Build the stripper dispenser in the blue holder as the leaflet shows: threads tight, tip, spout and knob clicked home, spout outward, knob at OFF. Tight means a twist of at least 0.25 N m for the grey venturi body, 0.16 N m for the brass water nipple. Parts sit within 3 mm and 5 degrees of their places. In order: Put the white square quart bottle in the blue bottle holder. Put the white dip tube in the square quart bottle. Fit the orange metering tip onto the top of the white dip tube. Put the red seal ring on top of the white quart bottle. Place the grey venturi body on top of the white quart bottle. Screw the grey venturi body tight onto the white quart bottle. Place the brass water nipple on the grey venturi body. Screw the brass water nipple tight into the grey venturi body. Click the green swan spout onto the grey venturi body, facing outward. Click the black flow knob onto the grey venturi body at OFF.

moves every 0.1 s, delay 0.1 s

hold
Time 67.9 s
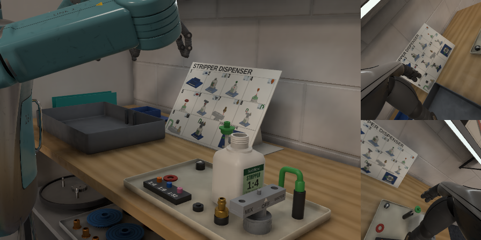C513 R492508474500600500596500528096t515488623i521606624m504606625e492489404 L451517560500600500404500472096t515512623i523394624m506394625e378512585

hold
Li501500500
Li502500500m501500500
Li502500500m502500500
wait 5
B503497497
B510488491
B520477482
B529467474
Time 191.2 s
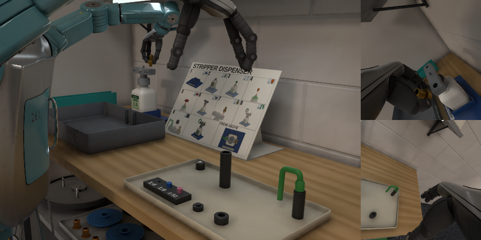C513 R516508401500600500599500510096t515488623i521606624m504606625e458493343 L473523635490599507576512436019t515471624i524438625m507437625e431485585

L495497521501492500500
L499498510
hold
hold
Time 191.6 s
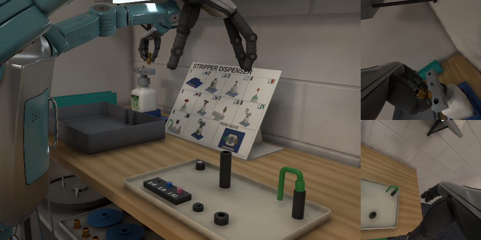C513 R516508401500600500599500510096t515488623i521606624m504606625e458493343 L472523641490599507581512442019t515471624i524438625m507437625e436487583

hold
hold
L501500500
L501501500499500499500
L502502500498500498500
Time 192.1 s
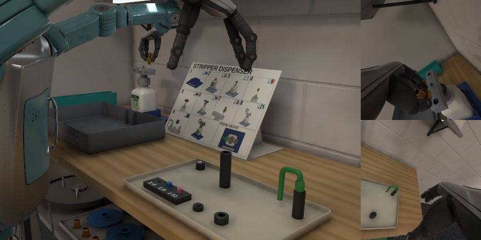C513 R516508402500600500599500510096t515488623i521606624m504606625e458493343 L472523641490599507580513442019t515471624i524438625m507437625e436487583

L502503501498500498500
L501503501498500498500
L501504500498500497500
L500505501497500495500
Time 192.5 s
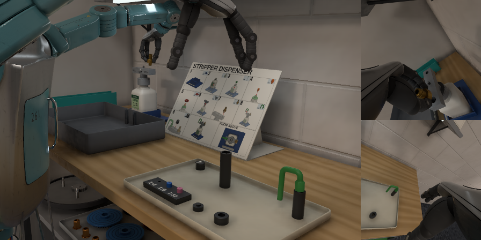C513 R516508401500600500599500510096t515488623i521606624m504606625e458493343 L473524641494600504581507442019t515471624i524438625m507437625e436488583

L499506502496500495500t502488497i499505499
L498507501497500496500
L499507500
L500506500499500499500
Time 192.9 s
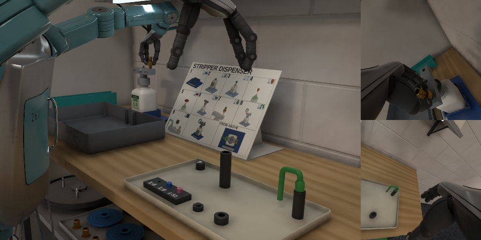C513 R516508402500600500599500510096t515488623i521606624m504606625e458493343 L472527641499600500581501442019t516471624i524438626m507437625e434489585

L500506500
L500505500
L500503500
hold
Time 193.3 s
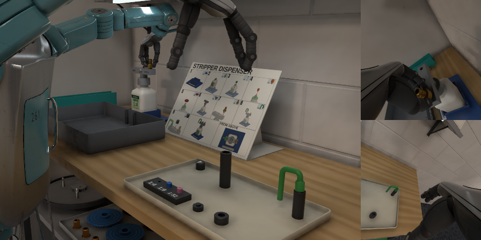C513 R516508401500600500599500510096t515488623i521606624m504606625e458493343 L472529641500600500581500441019t516471624i524438626m507437625e433489586

hold
hold
L499501501500507500500
L499500501500517500500
L499501501500530500500
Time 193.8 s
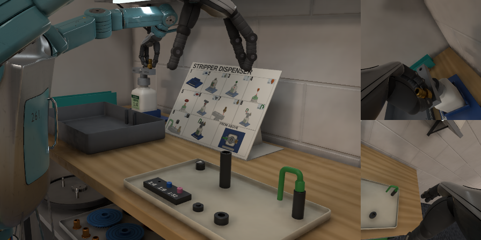C513 R516508401500600500599500510096t515488623i521606624m504606625e458493343 L472529641500600500574500433019t517471624i524438626m507437625e428489588

L500501500500540500500t499489497
L500501500500547499500e451527519
L501501500499549499500
L500501501500550500500
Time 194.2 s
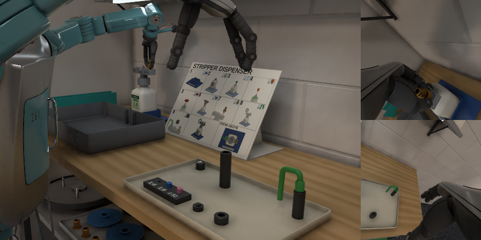C513 R516508401500600500599500510096t515488623i521606624m504606625e458493343 L472529641500600500519500402019t517471624i524438626m507437625e409498595

L500501500500550500500
L500501500500550500500
L500501501500550500500
L500501501500550500500
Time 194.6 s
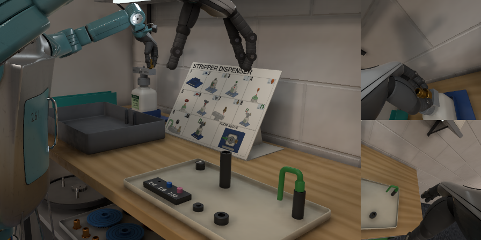C513 R516508401500600500599500510096t515488623i521606624m504606625e458493343 L472529641499600500449500414019t517471624i524438626m507437625e397509596

L500501500499549500500
L500501500500549500500
L500501501500550500500t498489497
L499501501500549500500
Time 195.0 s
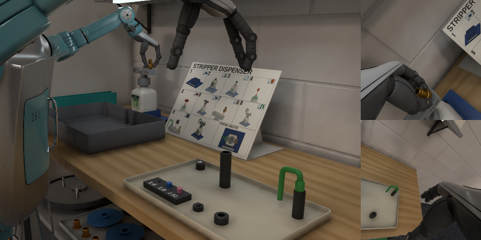C513 R516508401500600500599500510096t515488623i521606624m504606625e458493343 L472529641499600500408499461019t517471624i524438626m507437625e396510596

L500501500500546500500
L500501500500536500500
L500500500500524499500
L500500500500512499500
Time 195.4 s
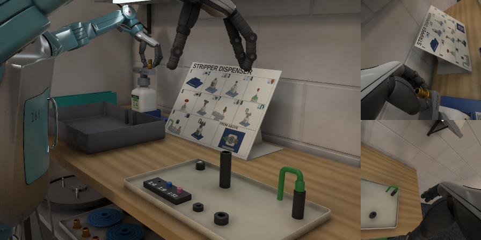C513 R516508401500600500599500510096t515488623i521606624m504606625e458493343 L472529641500600500402500518019t516471624i524438625m507437625e407501596

hold
hold
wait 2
L500501500501502501500t499491498i499504499m499504498
L500501500501503500500t500497500i500501500m500502500
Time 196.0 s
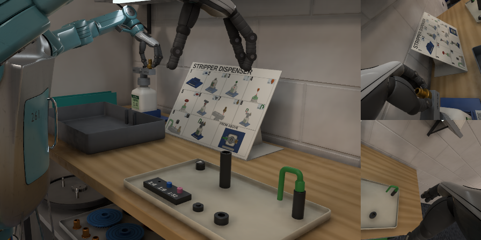C513 R516508401500600500599500510096t515488623i521606624m504606625e458493343 L472529641500600500403500525019t516471624i524438626m507437625e411499595

L501500500500502500500t500501500i500499500m500499500
Lt500501500i500499500
L500501500t500501500i500498500m500498500
L500501500500498500500t500502500i500497500m500497500
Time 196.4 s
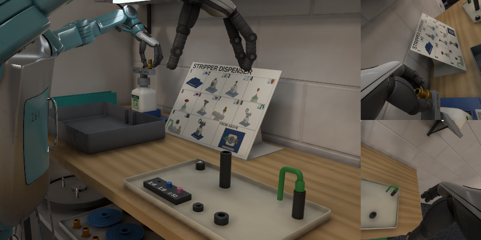C513 R516508401500600500599500510096t515488623i521606624m504606625e458493343 L472529641500600500404500527022t516473625i524436626m507436625e412498594

L500500500500489500500t500505500i500493500m500494500
L500499500500478500500t499507500i500493500m500494500
L499499500500464500500t499504500
L500499500500453500500t499501500
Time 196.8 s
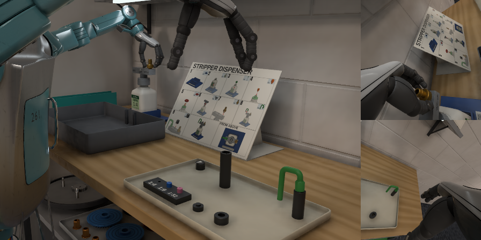C513 R516508402500600500599500510096t515488623i521606624m504606625e458493343 L472529641499600500400499505034t516479625i524429626m507429625e402504596

L500499500500447499500
L501499500500445499500
L501500500500444499500
L501500500500444500500
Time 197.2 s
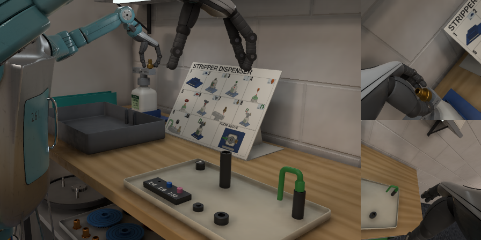C513 R516508401500600500599500510096t515488623i521606624m504606625e458493343 L472529641499600500418499442035t515479625i524428626m507428625e395510596

L500500500500444500500
L500500500500444500500
L500500500500443500500
L500500500500443501500
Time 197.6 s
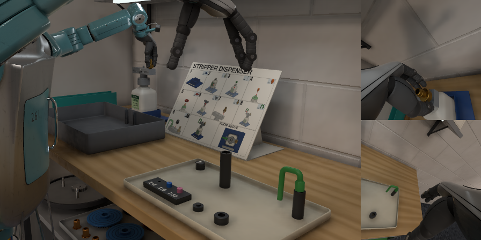C513 R516508401500600500599500510096t515488623i521606624m504606625e458493343 L472529641500600500496500400035t515479625i524428626m507428625e407503596

L500500500500444501500e550470486
L500500500500447501500
L499498500501457500500
L500501499500470500500
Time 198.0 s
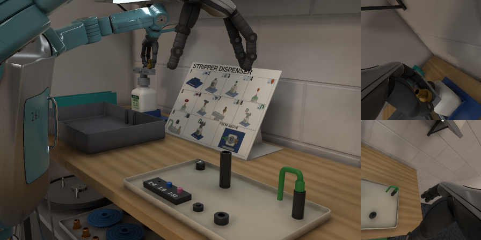C513 R516508401500600500599500510096t515488623i521606624m504606625e458492343 L472529642500600500568500426035t515479625i524428626m507428625e427494590

L500500499500484500500
L500500499
hold
hold
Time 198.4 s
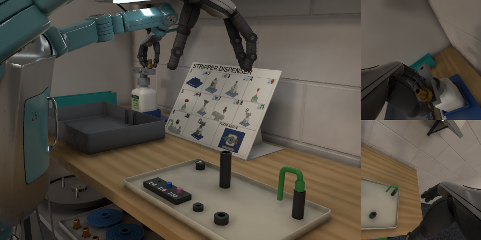C513 R516508401500600500599500510096t515488623i521606624m504606625e458493343 L472529641500600500581499442035t515479625i524428626m507428625e432493587

hold
hold
L500500501500498500500t500496500i500504500m500503500
L500500501500497500500t500493500i500506500m500505500
L500500500500499500500i500506500m500505500
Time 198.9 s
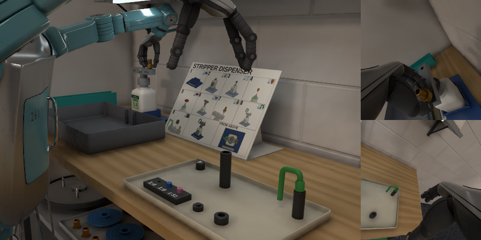C513 R516508401500600500599500510096t515488623i521606624m504606625e458492343 L472529642500600500582500443029t515475625i524432626m507431626e434493587

L500500500500502500500t500494500i500507500m500506500
Lt500495500i500507500m500505500
Lt500500499i500507500m500506500
Lt500497499i499503499m500501499
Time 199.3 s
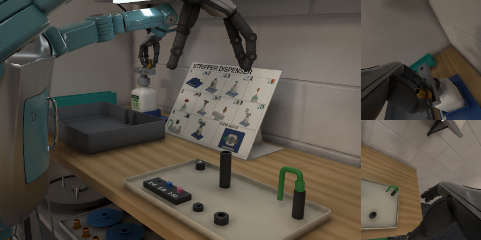C513 R516508401500600500599500510096t515488623i521606624m504606625e458492343 L472529642500600500581500442021t515473625i525437627m507437626e433493587

Lt501491498i499504498m500502499
L500500500t501486497i499505498m500503498
Lt501484496i499507498m500505498
Li499508498
L500500500500501500500
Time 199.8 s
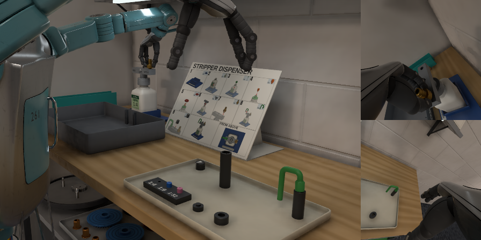C513 R516508401500600500599500510096t515488623i521606624m504606625e458493343 L472529642500600500581500442019t515471625i525437626m507437625e433493587

L500500500500508500500m499505498
L500500500500517500500
L499500501500529500500e463502514
L500500501500540500500
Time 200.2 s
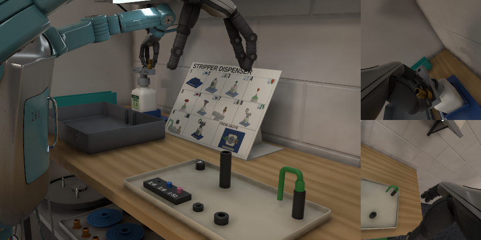C513 R516508402500600500599500510096t515488623i521606624m504606625e458493343 L472529642500600500570500429019t515471625i525437626m506437625e428494589

L500501499499547500500
L500500500499549500500
L500500501500550500500
L500500500500550500500
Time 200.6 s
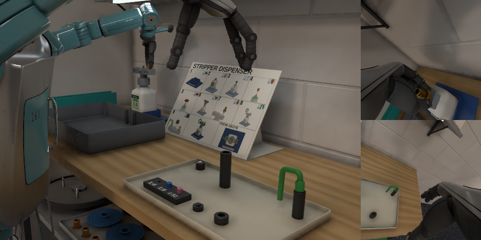C513 R516508402500600500599500510096t515488623i521606624m504606625e458493343 L472529642499600500501500400019t515471625i525437626m506437625e406502596

L500500500500549500500
L500500500499549499500
L500500500499550500500
L500500500500550500500
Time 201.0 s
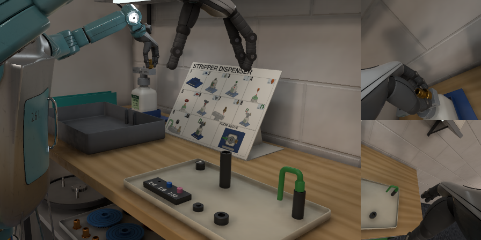C513 R516508401500600500599500510096t515488623i521606624m504606625e458493343 L472529641499600500441500419019t515471625i525437626m506437625e397509596

L500500500500550500500
L500500501500549500500
L500500501500548500500
L500500500500546500500
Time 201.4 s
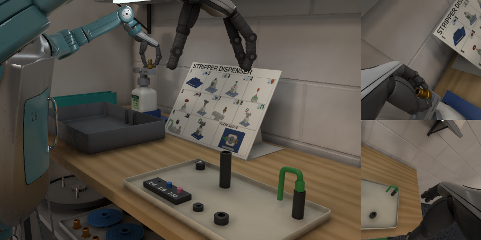C513 R516508401500600500599500510096t515488623i521606624m504606625e458493343 L472529642499600500401499486019t515471625i525437626m506437625e400506596

L500500500500536500500
L500500500500524499500i498509497
L500500500500512500500
hold
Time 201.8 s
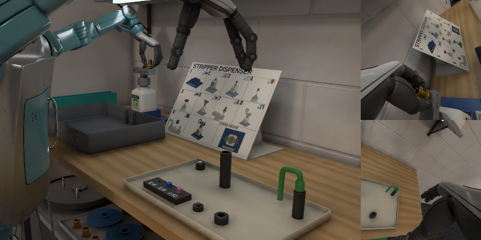C513 R516508401500600500599500510096t515488623i521606624m504606625e458493343 L472529642500600500403501524019t515471625i525438626m506437625e411499595

hold
hold
L500500500500502500500t501493499i499504499m500502500
L500500500500504500500t500501500i500501500m500501500
Li500499500m500499500
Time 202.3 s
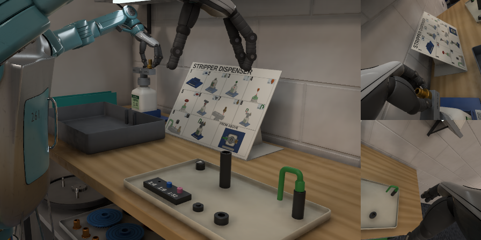C513 R516508401500600500599500510096t515488623i521606624m504606625e458493343 L472529641500600500404500526020t515472625i524437626m506437625e413499594

L500500500t499501500i500498500m500498500
Lt500501500i500498500m500497500
L500500500500498500500t500502500i500497500m500497500
L500500500500489500500t500506500i500492500m500493500
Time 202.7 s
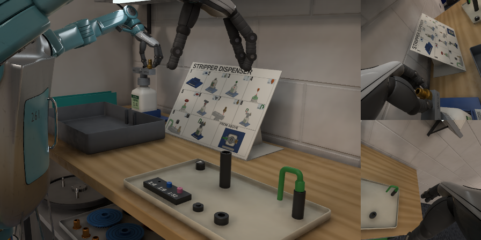C513 R516508402500600500599500510096t515488623i521606624m504606625e458493343 L472529641500600500404500528023t515474625i525435626m506435625e414498594

L500500500500477500500
L499500500500465500500t500503499i499496499
L500500500501455500500
L500500500501449499500
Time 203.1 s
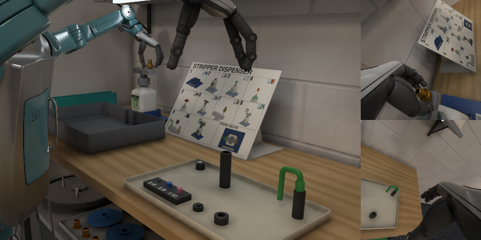C513 R516508402500600500599500510096t515488623i521606624m504606625e458493343 L472529642499600500400499498035t515479625i524428626m506429625e402504596

L500499499500446499500
L500499500500444499500
L501500500500444499500
L501500500500444500500
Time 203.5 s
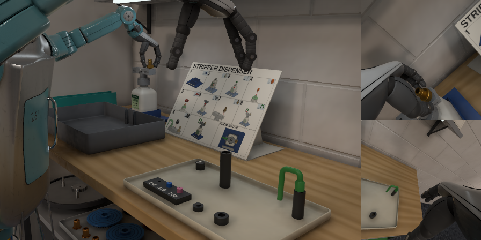C513 R516508401500600500599500510096t515488623i521606624m504606625e458493343 L472529642499600500438500422036t515479624i524428625m506428625e396509596

L501500500500443500500t500499500
Re499500500 L501500500500443500500e539478497
L500501500500444500500
L499500500500444501500
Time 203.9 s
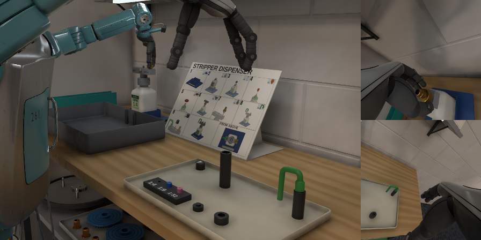C513 R516508401500600500599500510096t515488623i521606624m504606625e458493343 L472529642500600500505500400035t515478624i524428625m506428625e406503596

Re499501500 L500501500500446501500e555481483
L501500499500456501500
L500498499500468500500
L499500499500482500500e524493488
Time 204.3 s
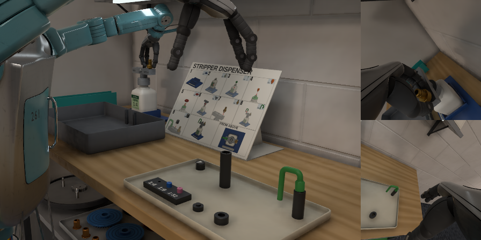C513 R516508401500600500599500510096t515488623i521606624m504606625e458493343 L472529642500600500575500434035t515478624i524428625m506428625e431495588

hold
hold
hold
hold
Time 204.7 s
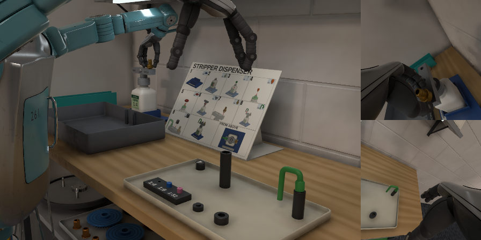C513 R516508401500600500599500510096t515488623i521606624m504606625e458492343 L472529642500600500581500442035t515478624i524428625m506428625e433494587

L500500499500499500500t500496500i500504500m500505500
L500499499500497500500
L500500499500499500500t500496500i500504500m500505500
L500500500500502500500t500497500i500504500m500505500
Lt500497500i500504500m500505500
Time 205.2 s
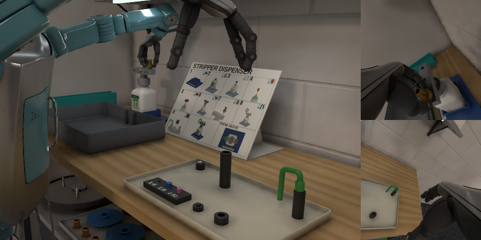C513 R516508401500600500599500510096t515488623i521606624m504606625e458492343 L472529641500600500582500443026t515474624i524432625m506434626e433494587

L500500500500501500500t500497500i500504500m500505500
Lt500501500i500505500m500501499
Li500505500
Lt500498500i500500499m500502499
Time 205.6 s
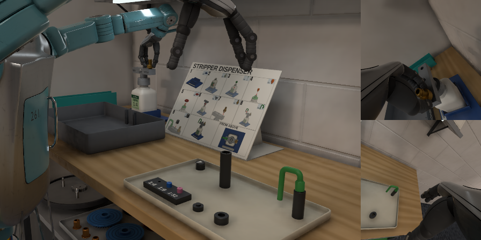C513 R516508401500600500599500510096t515488623i521606624m504606625e458492343 L472529641500600500581500442022t515473624i524437625m506437626e433494587

Lt500492498i500500499m500504499
Lt501491498m500504499
L500500500500501500500t501491498i499503499m500505498
L500500500500508500500
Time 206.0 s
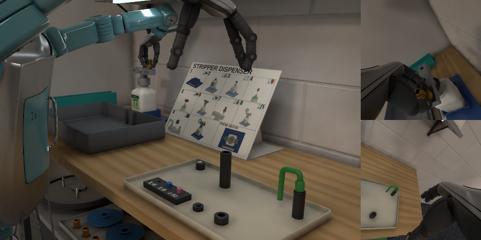C513 R516508401500600500599500510096t515488623i521606624m504606625e458492343 L472529641500600500581500442020t515472624i524437625m506437625e433494587

L500500500500517500500m500506498
L500500500500529500500t500492498
L500500500500540500500t499492498e456508515
L500500500499547500500
